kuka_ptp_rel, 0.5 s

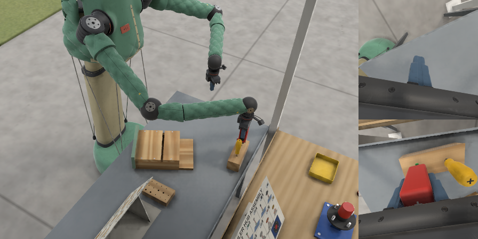R joints 62 18 -58 62 55 -93 -151, 987 -112 177, 3 1 -100, 11 -99 0, 42. L joints 59 48 -80 116 65 -86 -61, 646 179 141, 0 0 -100, 80 -61 0, 0. Torso joints 849. Base. Camera 1322 -1453 1612, -34 62 -71, 86 50 2

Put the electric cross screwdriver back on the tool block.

R: PTP_REL {A1 -0.21, A2 -0.03, A3 0.03, A4 -0.13, A5 -0.10, A6 0.50, A7 -0.10}
R: GRIP(64.8)
L: PTP_REL {A1 -0.06, A2 0.00, A3 0.00, A4 -0.05, A5 0.04, A6 0.07, A7 -0.04}
L: GRIP(40.0)
